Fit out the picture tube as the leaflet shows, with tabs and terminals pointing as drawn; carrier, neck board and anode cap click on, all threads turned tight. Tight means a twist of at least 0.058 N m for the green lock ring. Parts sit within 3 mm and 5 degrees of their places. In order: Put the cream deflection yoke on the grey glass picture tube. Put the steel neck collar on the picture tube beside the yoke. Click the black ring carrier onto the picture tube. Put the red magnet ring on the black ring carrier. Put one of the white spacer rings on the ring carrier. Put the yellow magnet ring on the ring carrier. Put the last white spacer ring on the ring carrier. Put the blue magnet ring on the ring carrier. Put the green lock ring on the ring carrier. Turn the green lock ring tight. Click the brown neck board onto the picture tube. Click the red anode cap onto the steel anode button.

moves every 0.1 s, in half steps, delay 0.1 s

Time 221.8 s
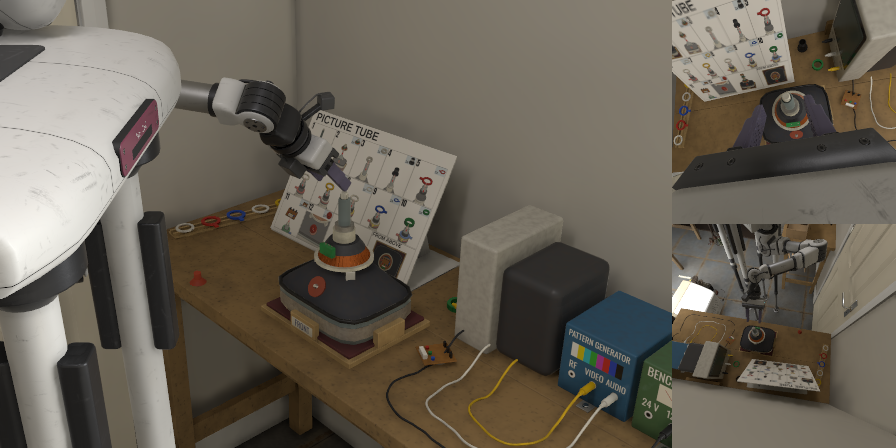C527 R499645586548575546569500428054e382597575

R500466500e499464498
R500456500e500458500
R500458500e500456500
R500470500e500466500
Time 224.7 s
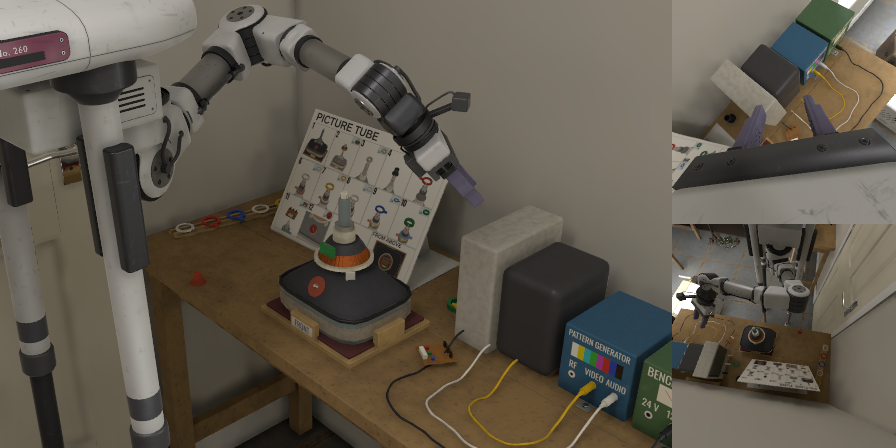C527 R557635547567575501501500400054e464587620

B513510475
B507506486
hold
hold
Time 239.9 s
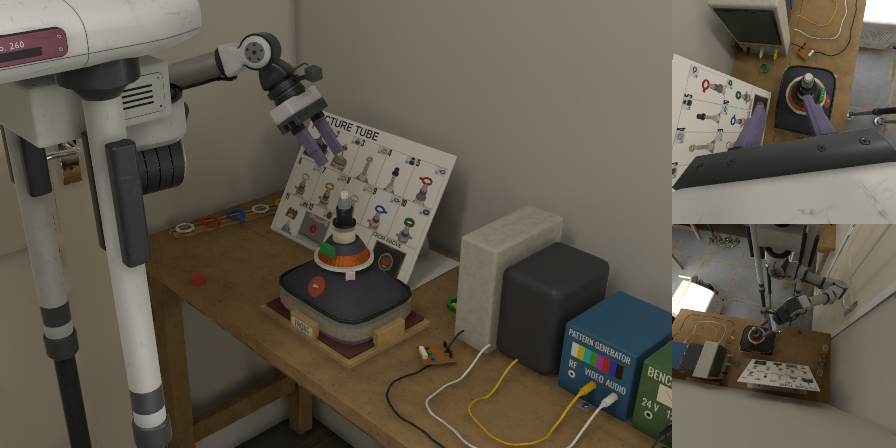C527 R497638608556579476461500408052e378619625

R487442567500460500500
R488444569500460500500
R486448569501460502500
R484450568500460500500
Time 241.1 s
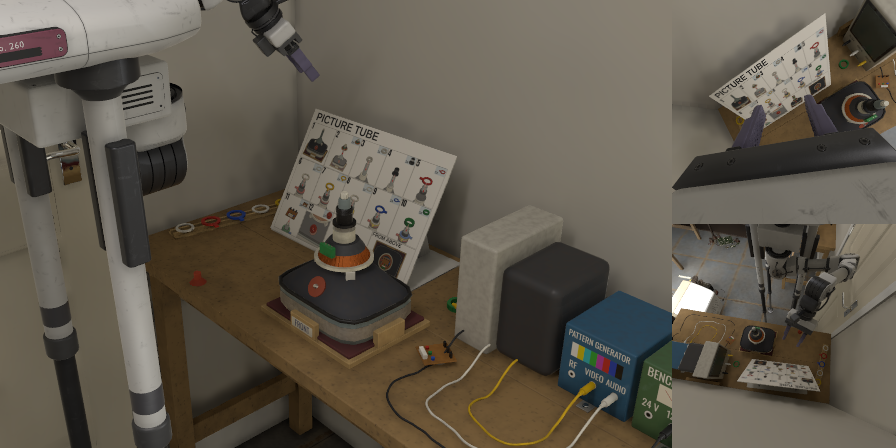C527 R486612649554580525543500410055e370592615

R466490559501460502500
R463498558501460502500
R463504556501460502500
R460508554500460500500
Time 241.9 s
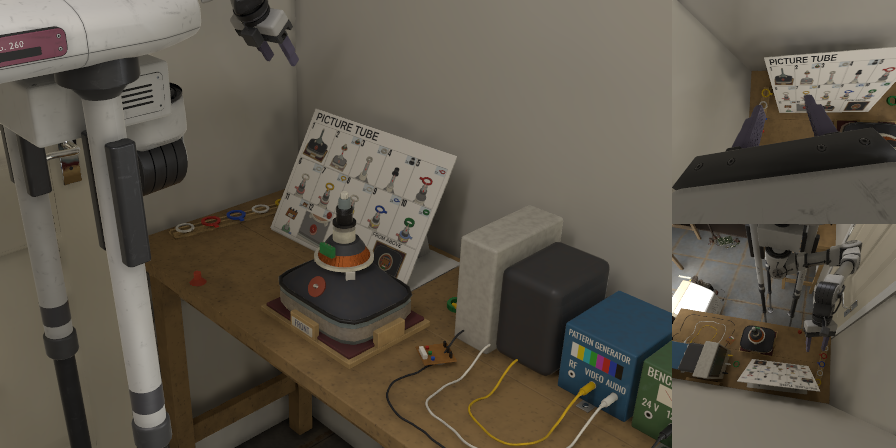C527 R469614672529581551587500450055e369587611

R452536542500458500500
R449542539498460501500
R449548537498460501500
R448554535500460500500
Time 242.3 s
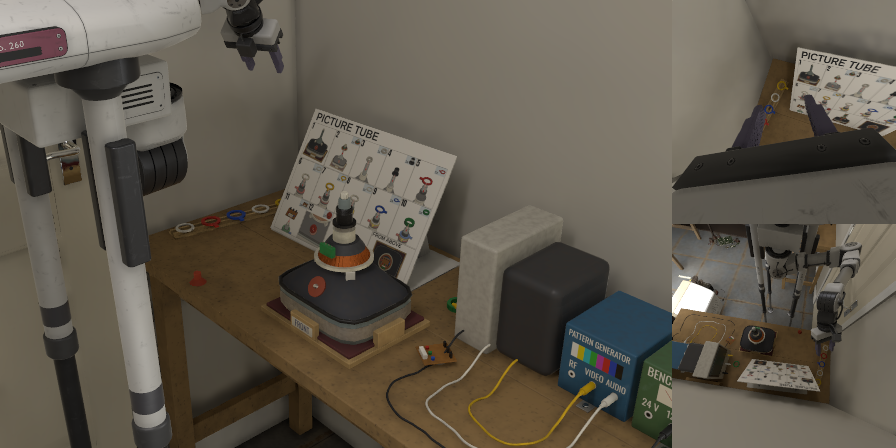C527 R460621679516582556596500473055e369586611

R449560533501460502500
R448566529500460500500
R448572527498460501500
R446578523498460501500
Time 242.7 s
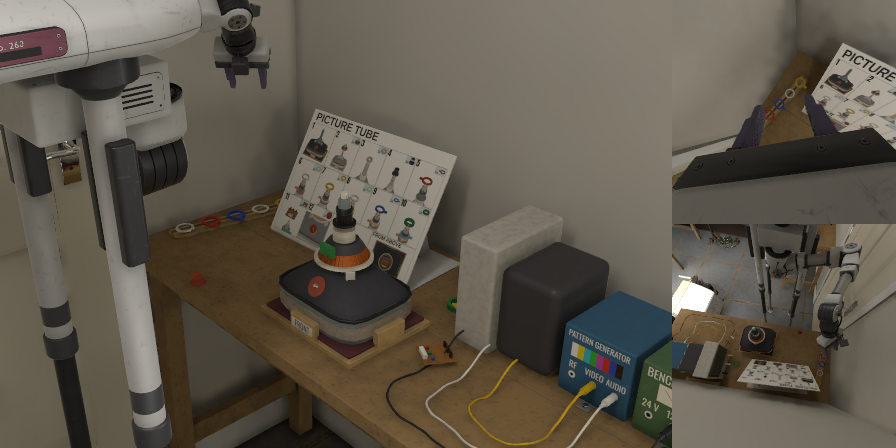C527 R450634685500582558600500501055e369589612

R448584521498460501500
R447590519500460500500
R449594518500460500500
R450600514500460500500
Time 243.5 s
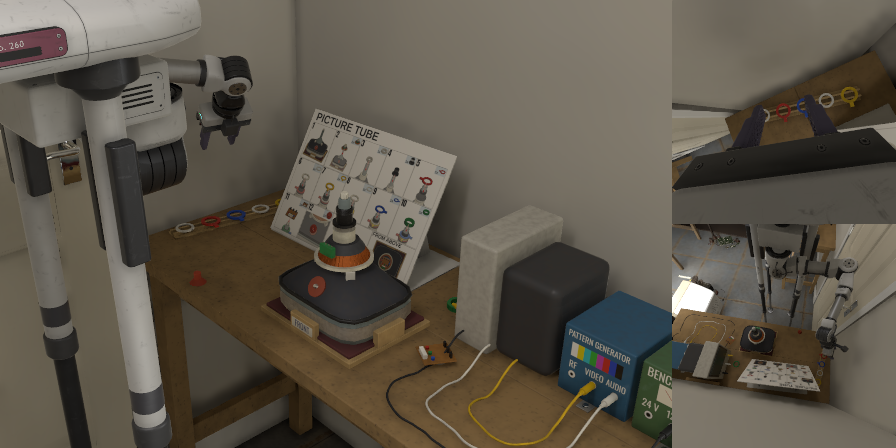C527 R430672692470582548584500554055e371606620

R470612503498464501500
R477610501500466500500
R482606497499468498500
R489588497500474500500
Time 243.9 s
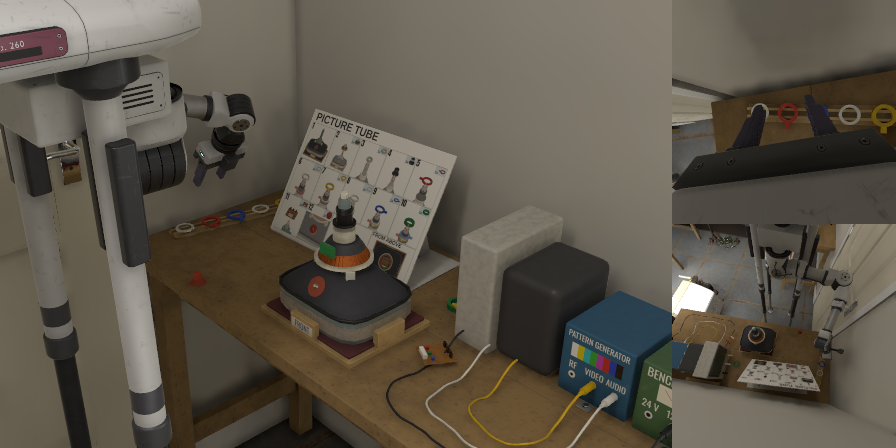C527 R424695692459583538568500573055e376620624

R495562497500482500500
R497532499
hold
R500500500500500500500
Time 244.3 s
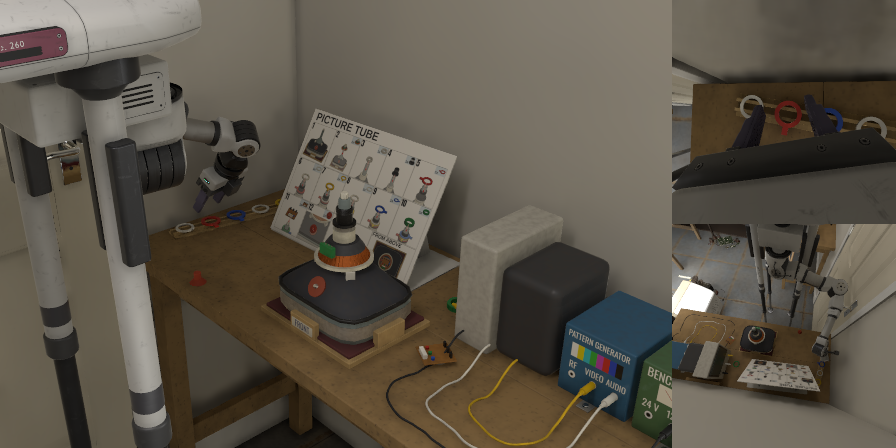C527 R423706692455583533560500580055e378625625

hold
hold
R502520499
R502540499
R502542499
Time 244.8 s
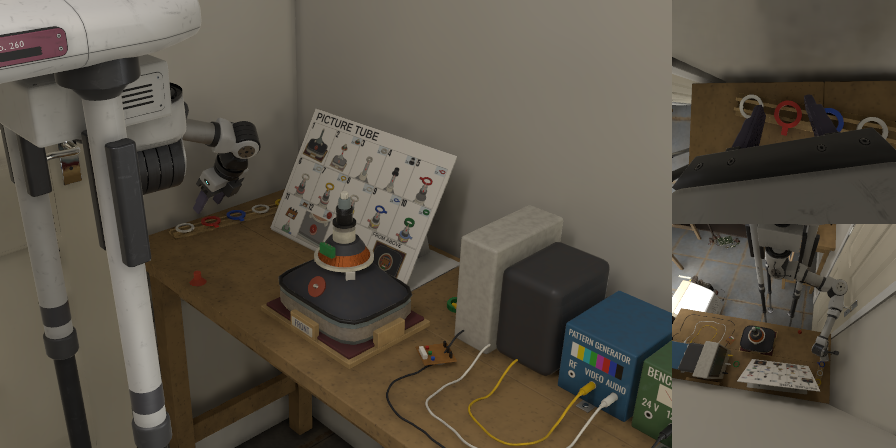C527 R423708691455583533560500580055e379627625

R502528499
R500516500
R500510500
R500506500
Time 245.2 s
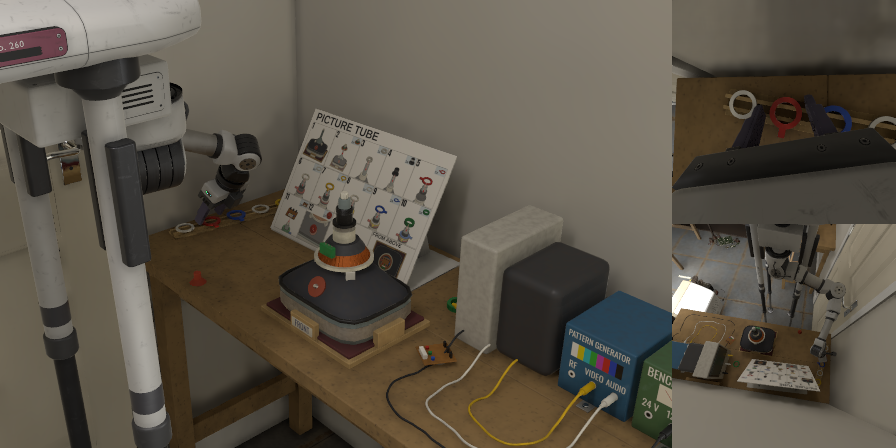C527 R423714691455583533560500580055e380630626

hold
hold
R500498500500500500496
hold
hold
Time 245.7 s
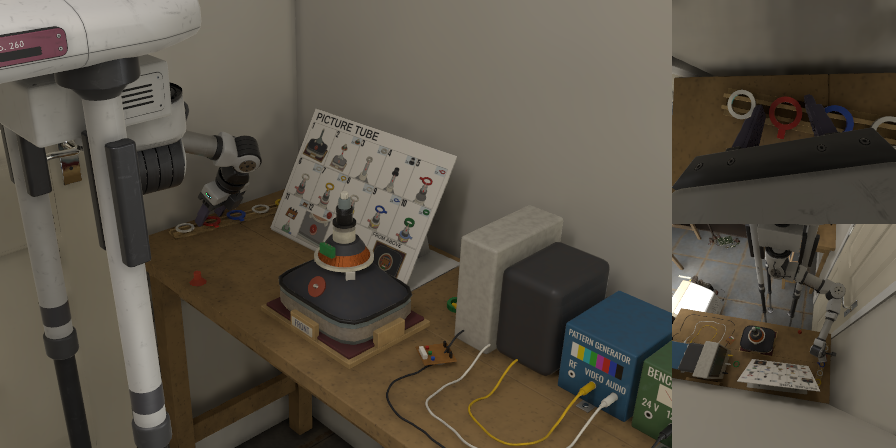C527 R423714691455583533560500580055e380630626

hold
R500500500500500500496
hold
R500500500500500500496
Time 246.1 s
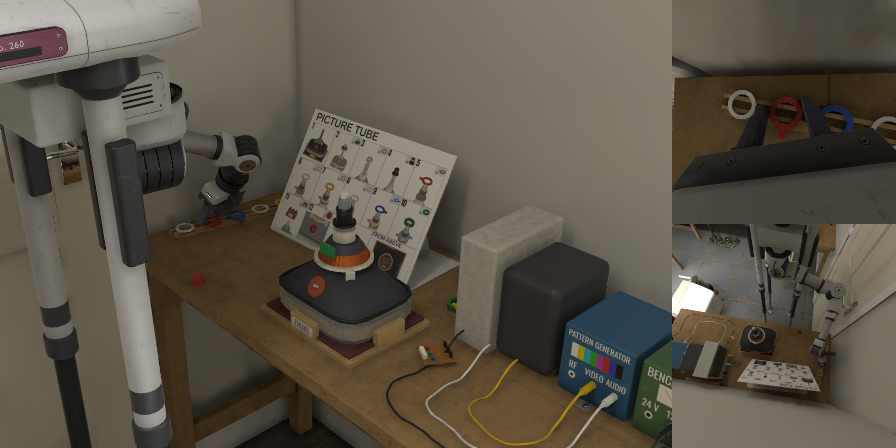C527 R423714691455583533560500580047e380630626

hold
R500500500500500500496
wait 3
R500474500500502500500
R503442501500506500500
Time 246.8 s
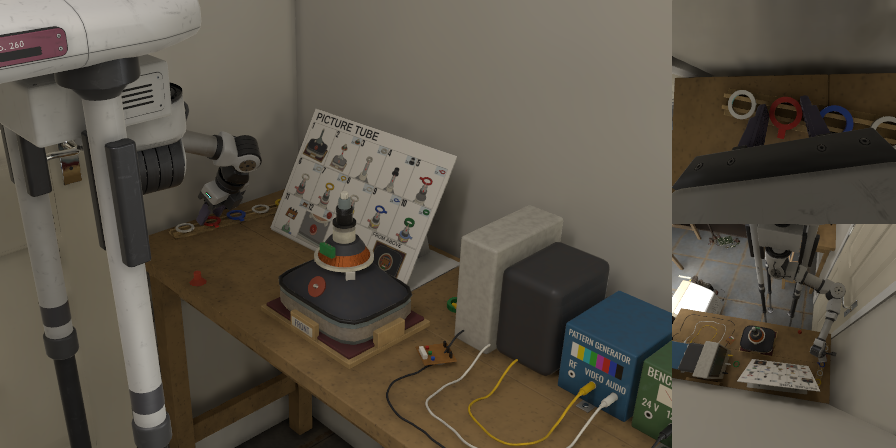C527 R423713691455583533560501580045e380629626

R504410501500512500500
R506396500500518500500
R513388500500522500500
R516386499500524500500
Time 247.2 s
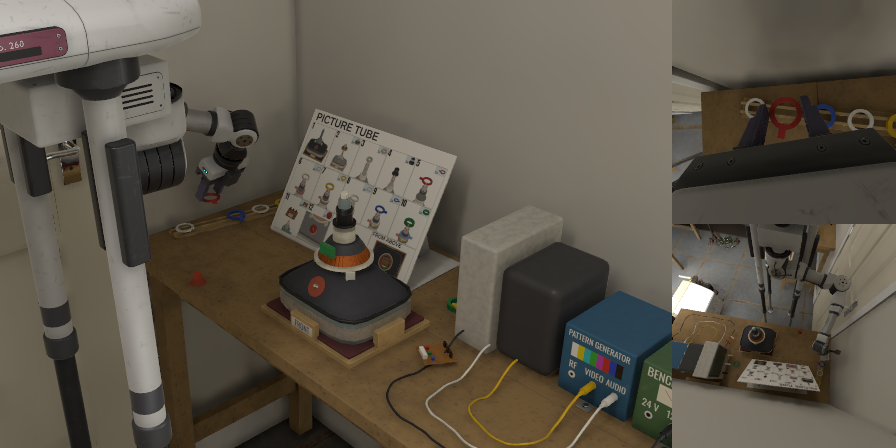C527 R425690692460583539570500571045e375617623

R522386497500524500500
R524388495500526500500
R529388493500526500500
R533390492500526500500
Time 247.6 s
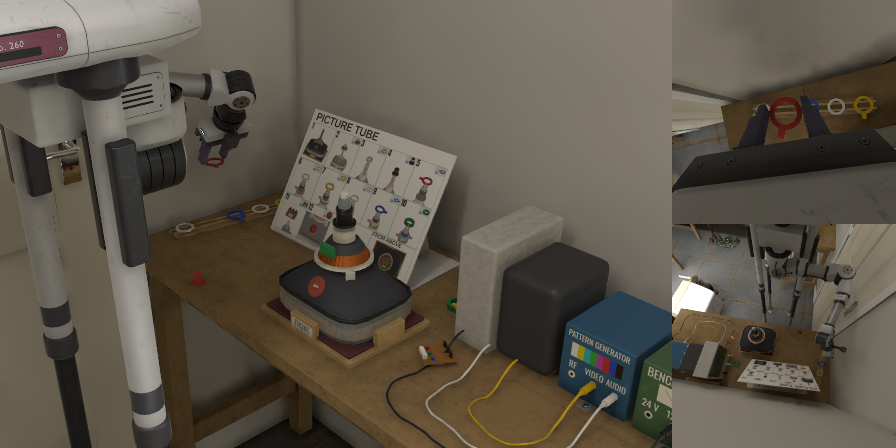C527 R430670691467583545581500559045e372604620

R539392490500528500500
R540394487500528500500
R543394484500528500500
R547396483500530500500
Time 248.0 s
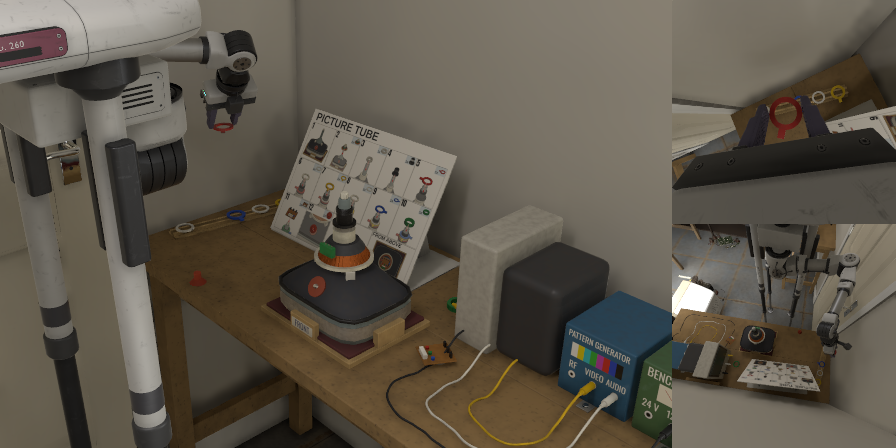C527 R439646688478583551592500540045e372593616

R550398480500532500500
R554400477500534500500e506476494
R556402472500534500500e507494502
R559406469500536500500e512492505
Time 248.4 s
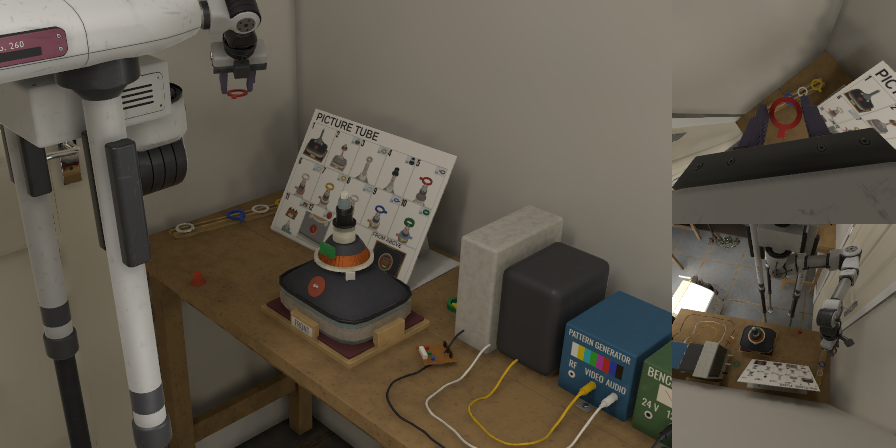C527 R449628683489583555598500521045e373588615

R563410466500536500500e516480503
R565414461500538500500
R565420454500540500500
R565428453500540500500
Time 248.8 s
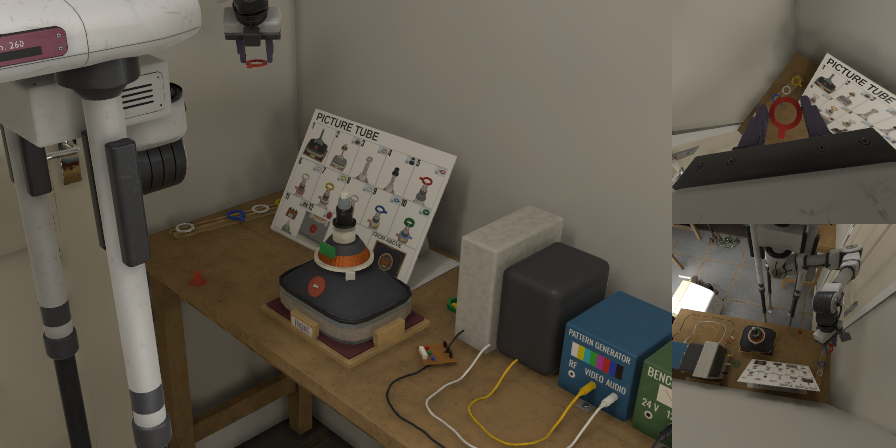C527 R461610676503583556600500494045e376583615

R564436451500540500500
R563444447500540500500
R562454443500540500500
R559462440500540500500
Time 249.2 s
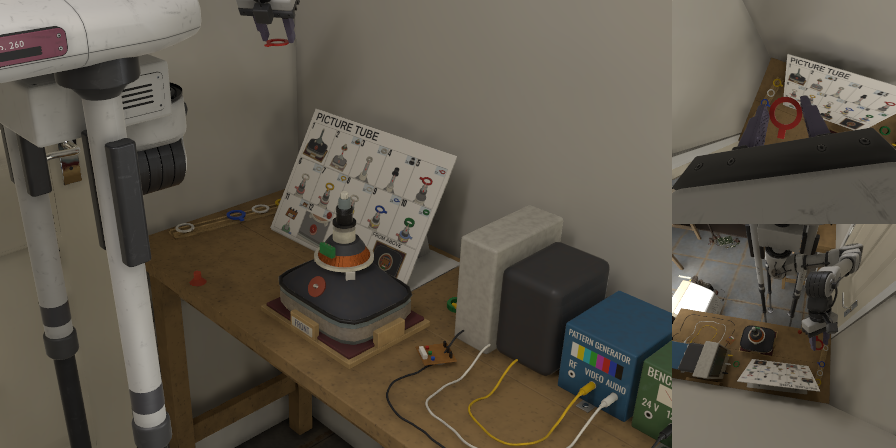C527 R476598663520583552593500464045e380580617

R556470438500540500500
R554478437500540500500
R551486436498540501500
R550494432498540501500
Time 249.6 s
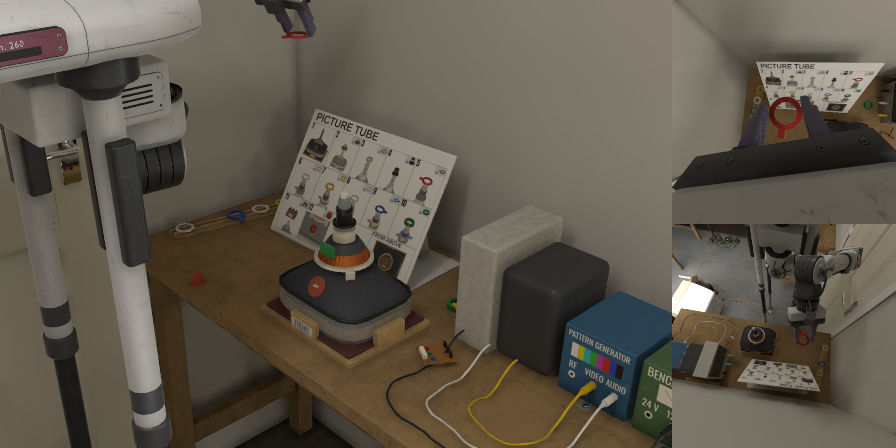C527 R485594652532583546581501442045e383581619

R547500429500540500500
R544508427500540500500
R540516427499540498500
R538522427498540501500
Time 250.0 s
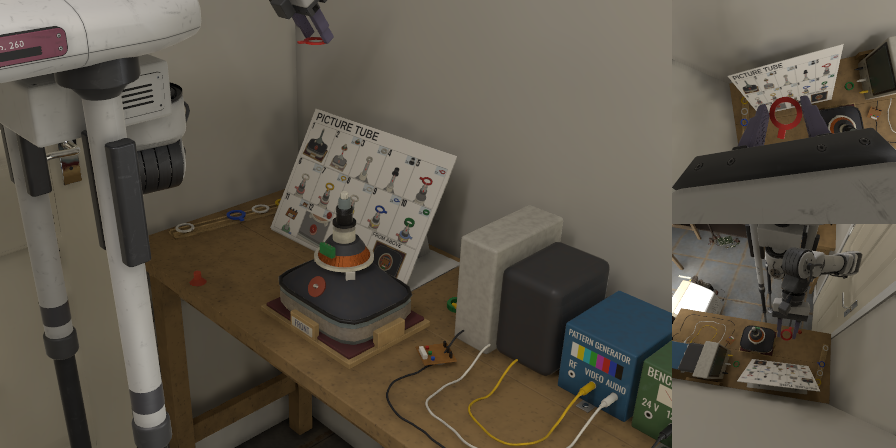C527 R495596636545583534560500420045e387584623

R534530427498540501500e518536524
R531534425500540500500e520540525
R527544425500540500500e515542522
R525548425500540500500e509528514
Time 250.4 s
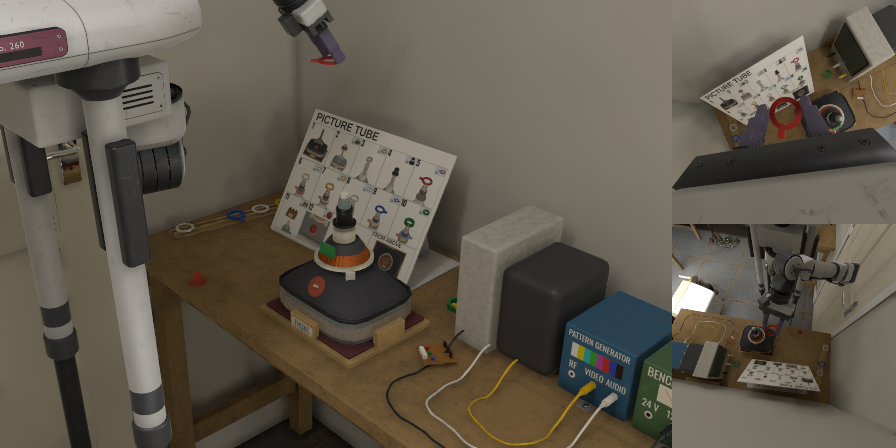C527 R501602623551583522538501408045e390591627

R521556426498540501500e508530512
R519560427498540501500
R515566428498540501500
R512568431500540500500
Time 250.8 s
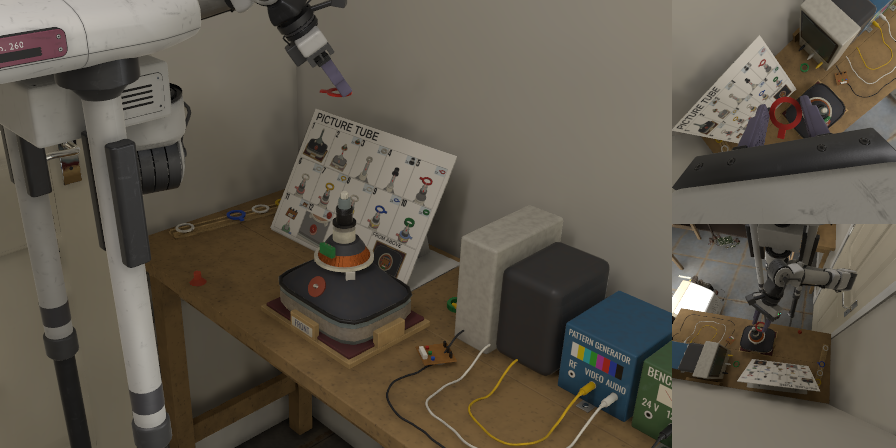C527 R505615606555583504508500400045e393598630

R507572435500540500500
R506576437500540500500
R504580444500540500500
R502582451500540500500
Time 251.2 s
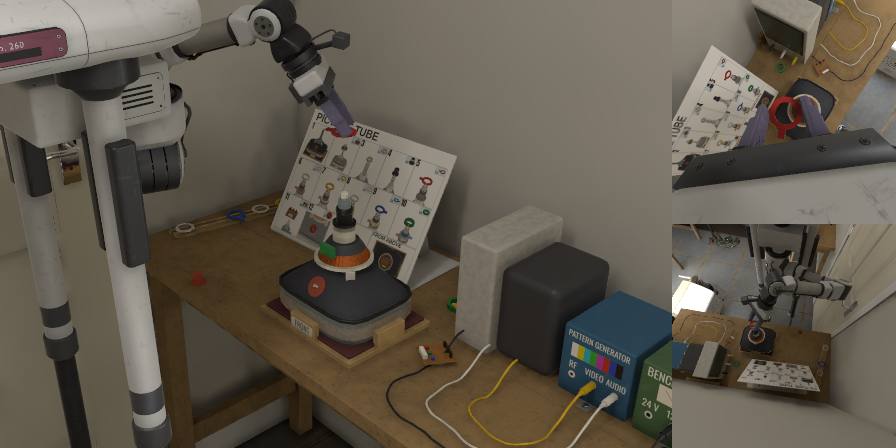C527 R506631594554583489480500402045e395611633

R500582460498538501500
R499576469500536500500
R498560480500530500500
R497542490500522500500
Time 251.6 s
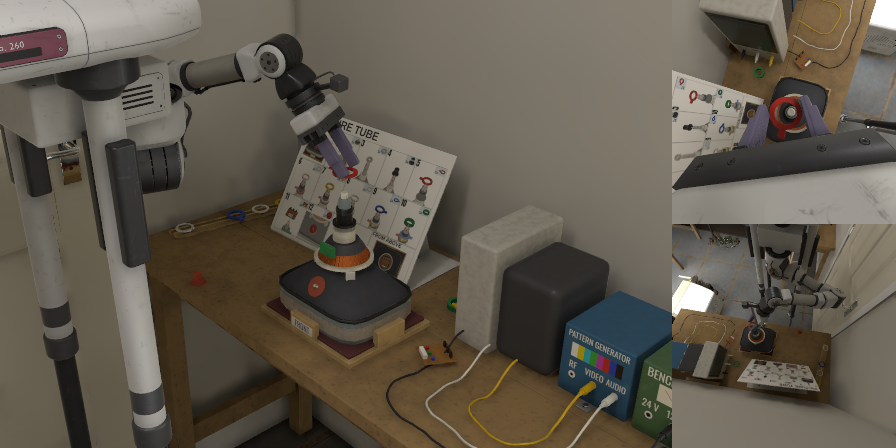C527 R506644588551583477459500409045e396624634

R497522497
hold
R500500500
hold
hold
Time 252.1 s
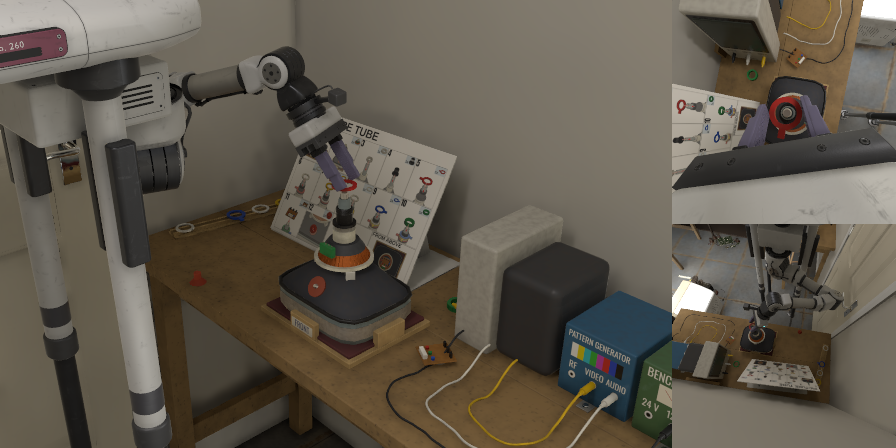C527 R506647588550583475455500411045e396626633

R500522500
R499542498
R499548498
R500538500
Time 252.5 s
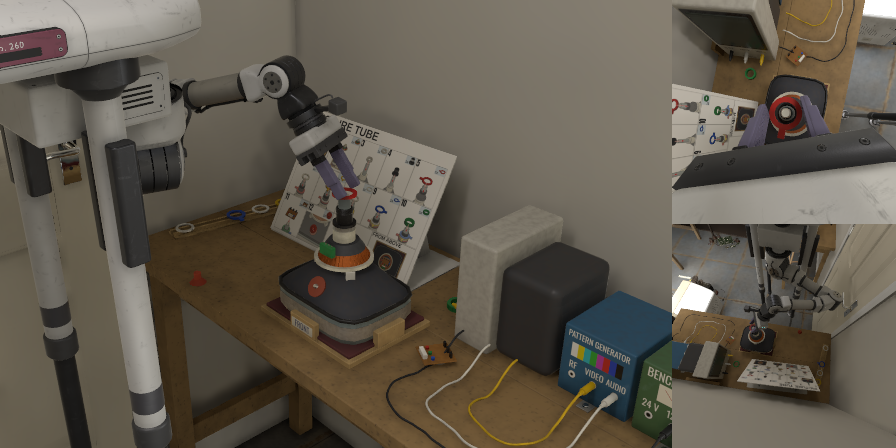C527 R506653588550583475455500411045e395630633

R501530502
R501526502
R500530500
R500536500
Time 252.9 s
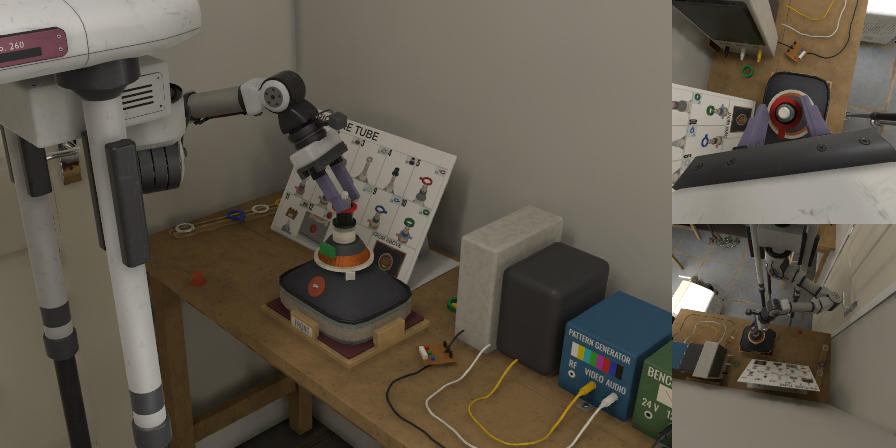C527 R506659588550583475455500410045e394633632

R500530500
R500520500
hold
hold
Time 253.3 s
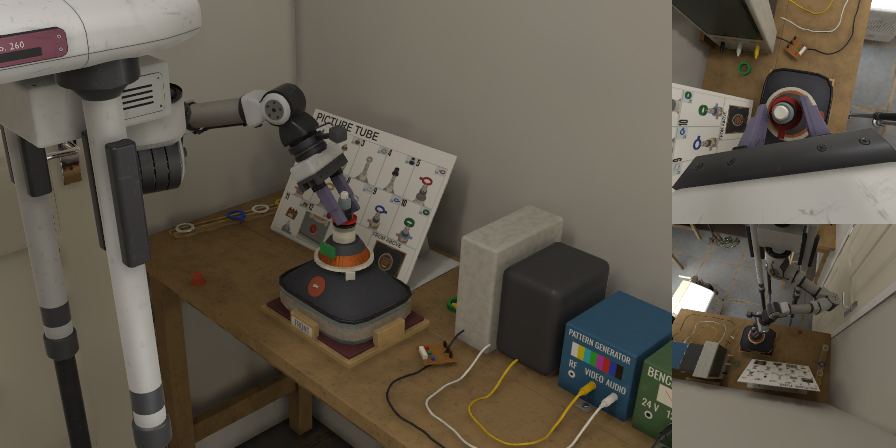C527 R506664588550583475455500411045e393636631

hold
R500500500500500500513
hold
hold
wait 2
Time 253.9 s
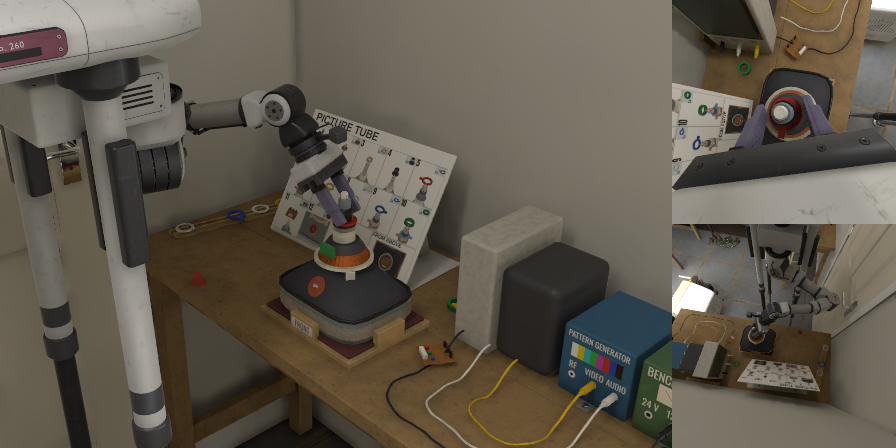C527 R506664588550583475455500411058e393636631

hold
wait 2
R487478506
R475456514500498500500
R470442524503488501500
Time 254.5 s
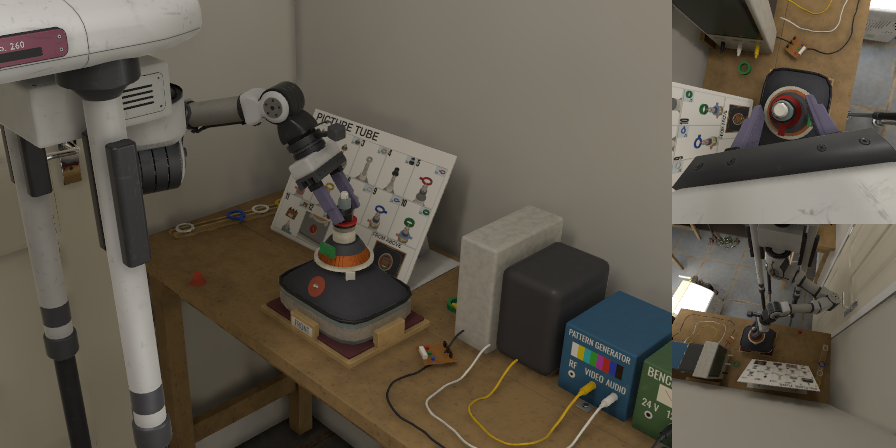C527 R503660589550583475456500410058e391634630

R474438529501476502500
R479430540501466502500
R485422553501462502500
R491418564501460502500
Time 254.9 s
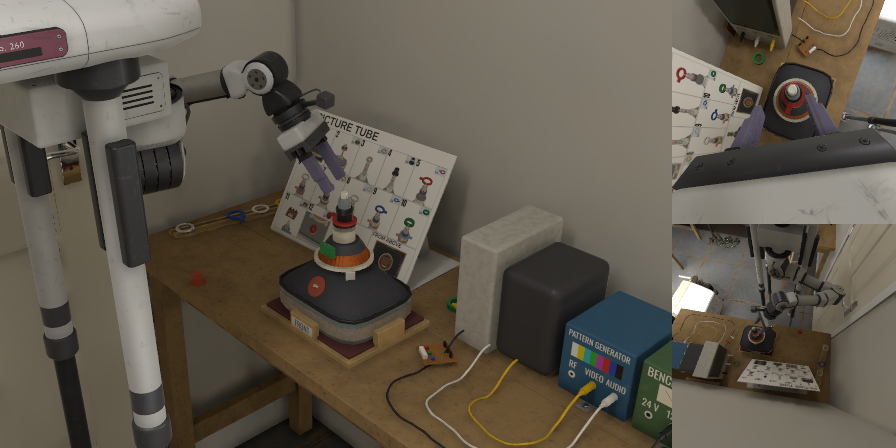C527 R499644599553584489479500402058e385624629

R494418569501460502500
R498420574501460502500
R498424580499460504500
R499428584499460503500
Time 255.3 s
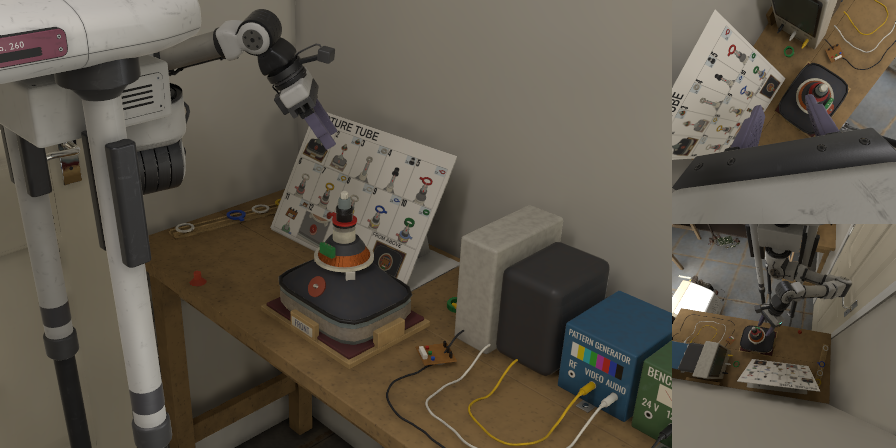C527 R498628614552585503507500400058e384610628

R498434587501460502500
R496442587501460502500
R496446587501458502494e509454495
R494454588501458502500e511456495
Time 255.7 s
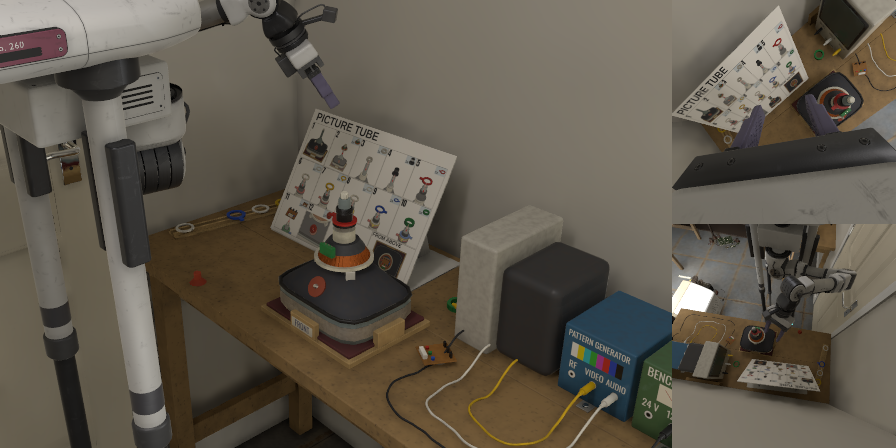C527 R497617629549586516531500405058e385600627

R492462588499460503500
R488472590499460503500
R486478588499460503500
R481486588501460502500
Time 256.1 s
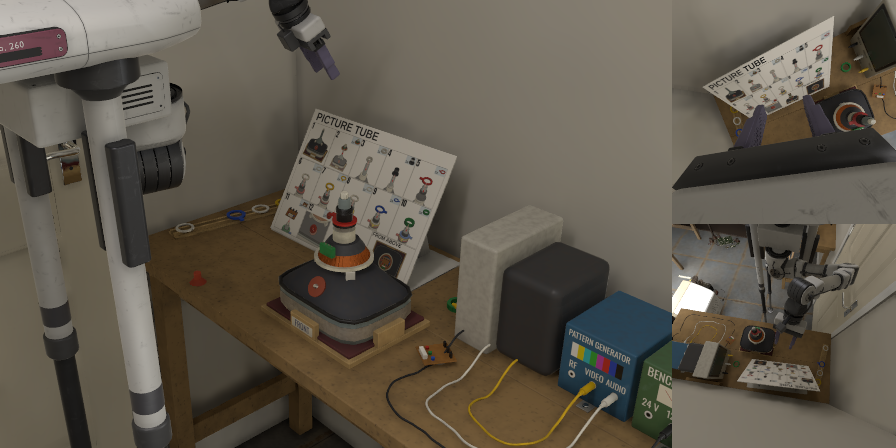C527 R495610649540587529559500419052e387592626

R479494586501460502500
R476504585499460503500
R473512582498460501500
R469522581498460501500
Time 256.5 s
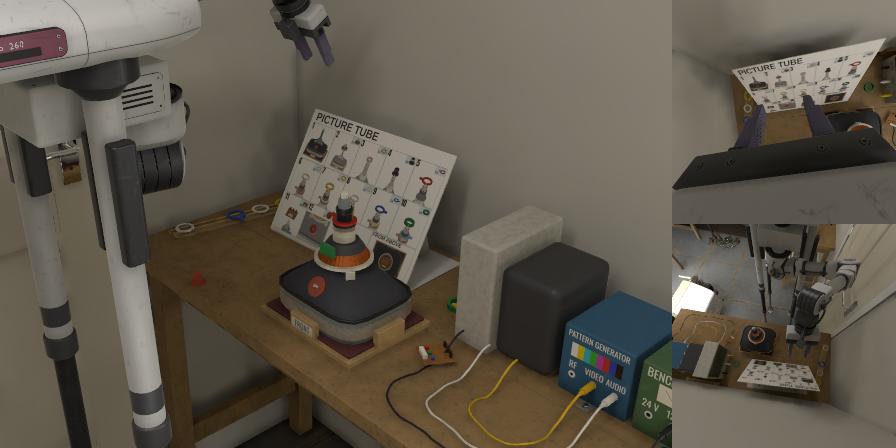C527 R490611664531588536577500436052e388588625

R466530578501458502500
R463540576499460503500
R462550573498460501500
R457560570498460501500
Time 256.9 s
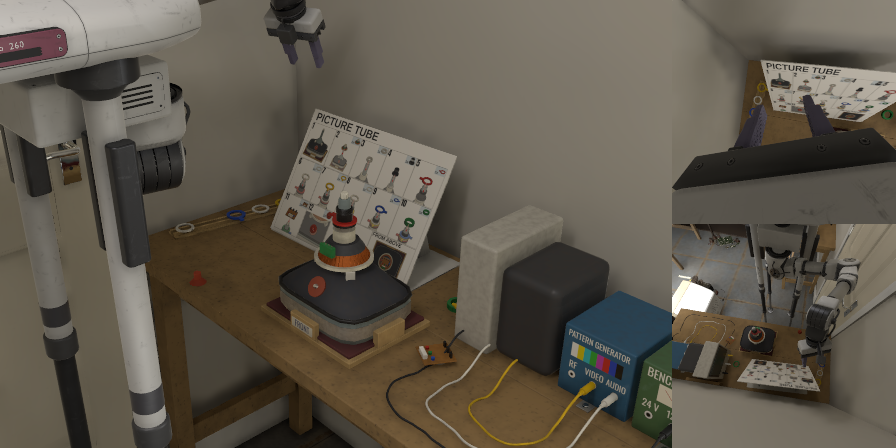C527 R483619680518589542592500460052e389588625

R454568567498460501500
R453578563498460501500
R451586559498460501500
R454592554498462501500
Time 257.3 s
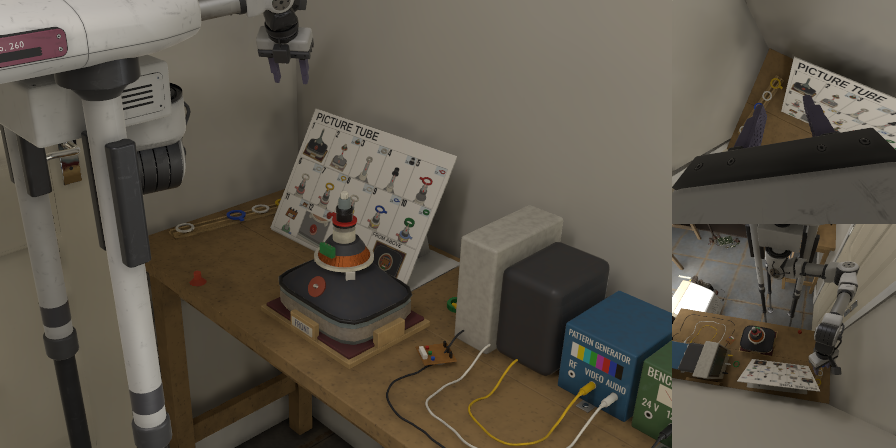C527 R472636694504590544600500490052e389593627

R455596550498464501500
R457600543498464501500
R457602537498466501500
R460604532498468501500e501554510
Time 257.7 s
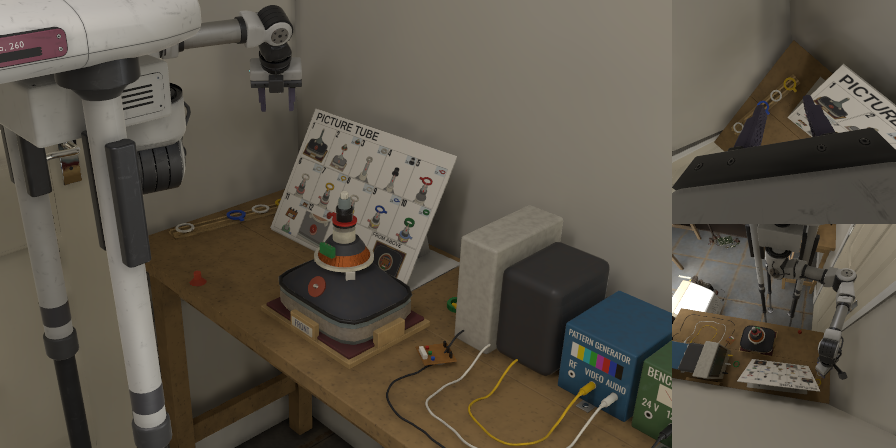C527 R464654702494590543599500512052e390601630

R461606529499470498500
R463608524499470498500
R467608521498470501500
R471610515498470501500
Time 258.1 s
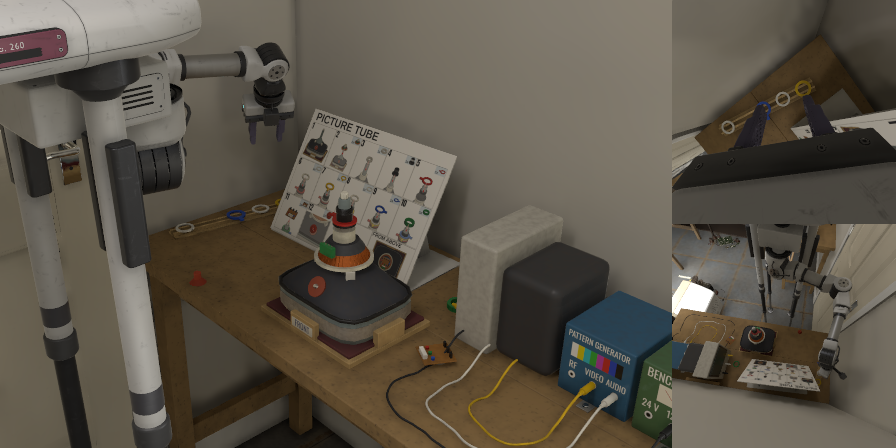C527 R457676707486591540594500533052e391613632

R477612513500472500500
R480612510499474498500
R485606507497474499500
R490586503497480499500
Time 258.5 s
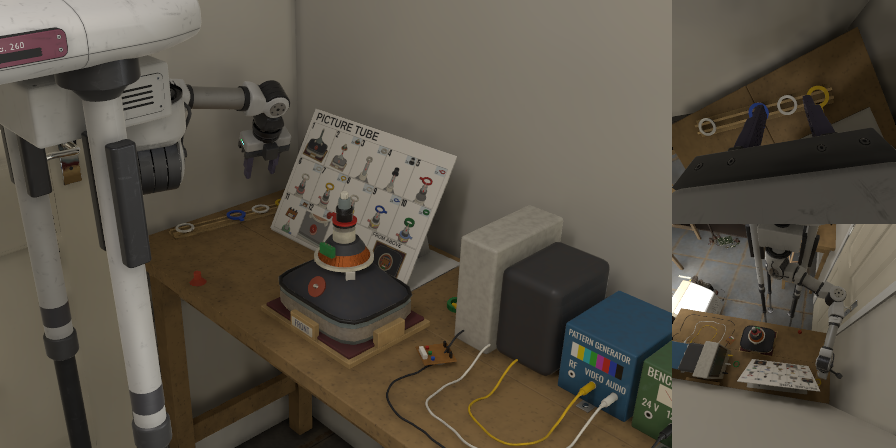C527 R452700709479591534585500552052e395625633

R496562499500486500500
R497530499
R500510500
R500500500
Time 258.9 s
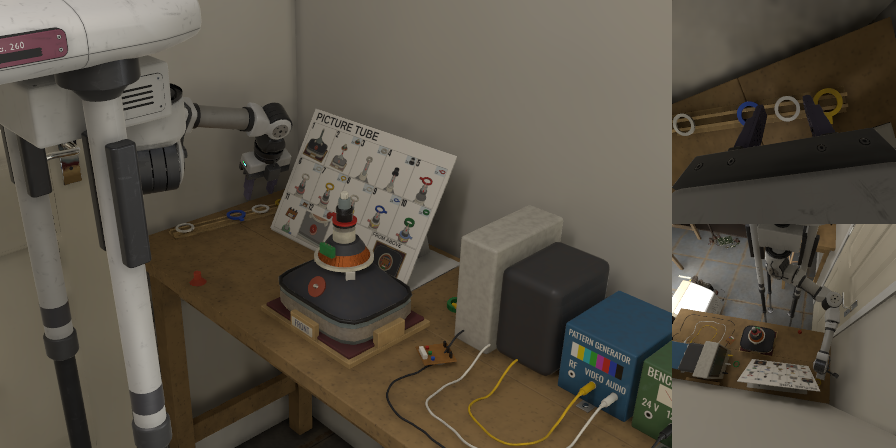C527 R452706709477591534583500556052e398629634

hold
hold
R500520500
R500540500
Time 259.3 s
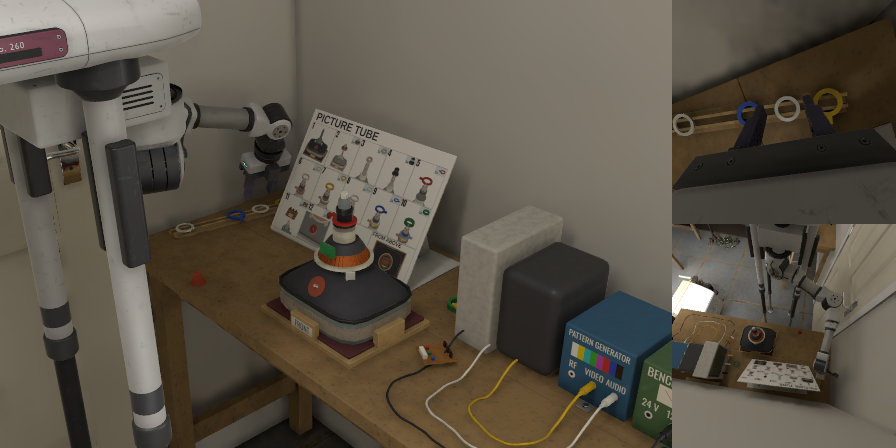C527 R452707709477591534583500555052e398630634

R502544499
R501528502
R500516500
R500510500
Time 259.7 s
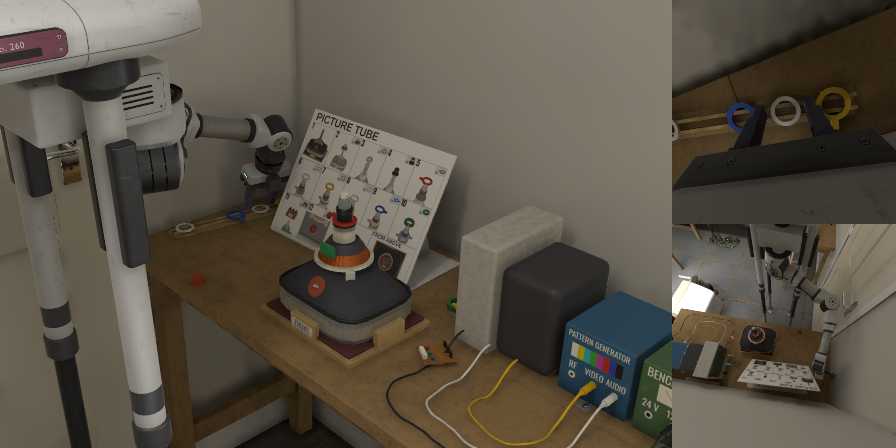C527 R452714709477591534583500555052e399633633

hold
hold
R500498500500498500496
hold
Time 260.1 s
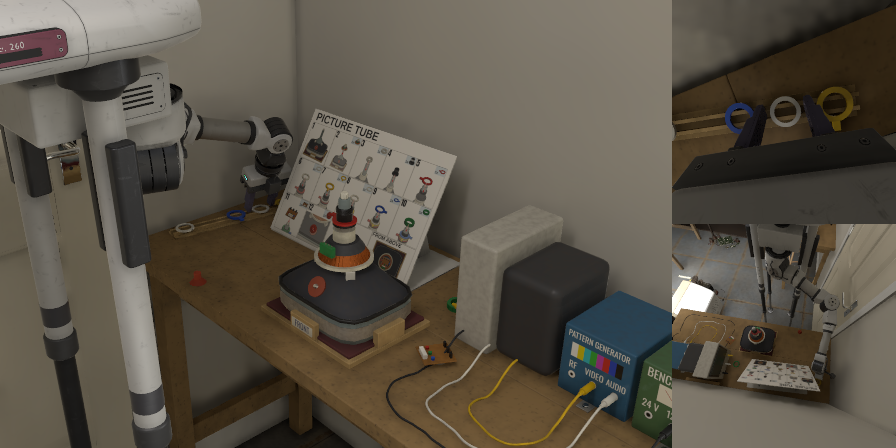C527 R452714709477591534583500556052e399634633

R500500500500500500500
R500500500500500500496
hold
R500500500500500500496
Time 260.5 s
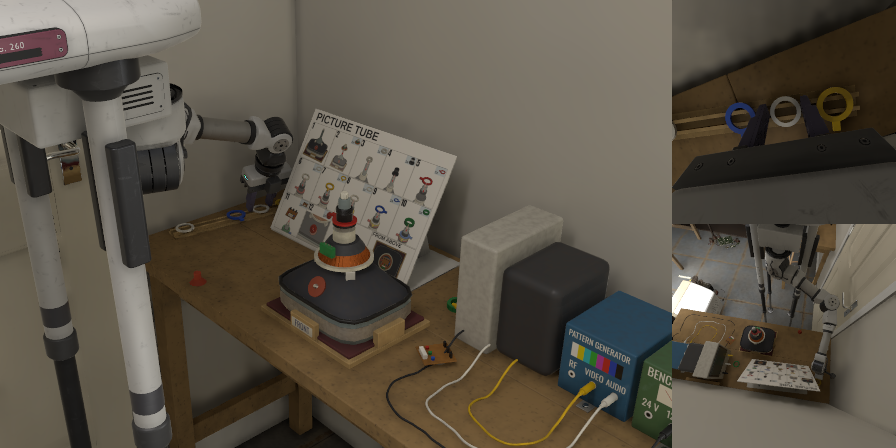C527 R452714709477591534583500556044e399633634

hold
R500500500500500500496
hold
hold
hold
